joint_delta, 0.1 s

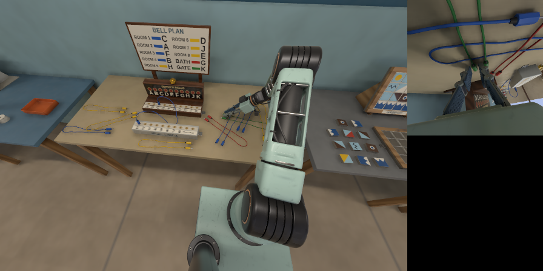R joints 7 60 -8 84 61 60 -136, 609 69 24, 10 67 -74, -99 15 1, 22. Torso joints 404. Base. Camera -10 144 687, 54 7 -84, 13 -99 0

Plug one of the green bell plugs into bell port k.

R500500501500501498500500 B500500500
